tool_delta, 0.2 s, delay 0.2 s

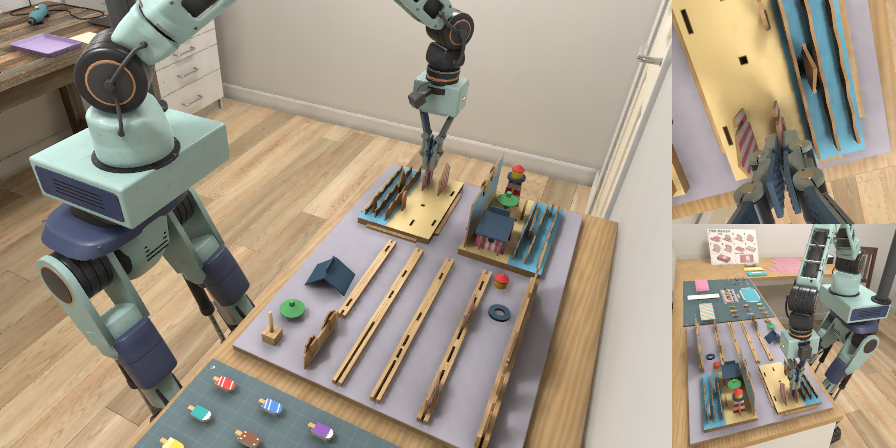R 207 572 991, -1 100 1, -89 -1 46, 2. Base. Camera 662, 0 60 80, 100 -1 0

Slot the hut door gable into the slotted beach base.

R500500506500500500498
